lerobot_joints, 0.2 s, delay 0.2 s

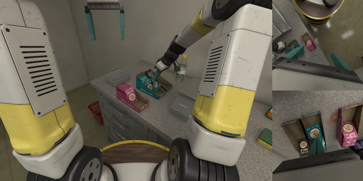R joints 11 21 8 104 16 37 -62, 650 -140 125, 33 33 -88, -70 71 0, 2. L joints -15 9 2 73 -9 101 16, 502 104 406, 0 0 -100, 0 100 0, 110. Camera -48 -2 509, 82 -2 -57, -2 -100 0
{"right_j1.pos": 11.2, "right_j2.pos": 21.2, "right_j3.pos": 7.8, "right_j4.pos": 104.4, "right_j5.pos": 15.8, "right_j6.pos": 36.7, "right_j7.pos": -62.1, "right_grip.pos": 2, "left_j1.pos": -15.4, "left_j2.pos": 8.9, "left_j3.pos": 1.8, "left_j4.pos": 73.0, "left_j5.pos": -9.2, "left_j6.pos": 100.7, "left_j7.pos": 15.7, "left_grip.pos": 100}

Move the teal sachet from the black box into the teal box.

{"right_j1.pos": 10.6, "right_j2.pos": 25.6, "right_j3.pos": 8.4, "right_j4.pos": 104.6, "right_j5.pos": 16.1, "right_j6.pos": 32.0, "right_j7.pos": -62.5, "right_grip.pos": 38, "left_j1.pos": -15.5, "left_j2.pos": 8.8, "left_j3.pos": 1.8, "left_j4.pos": 73.0, "left_j5.pos": -9.2, "left_j6.pos": 100.7, "left_j7.pos": 15.8, "left_grip.pos": 100}
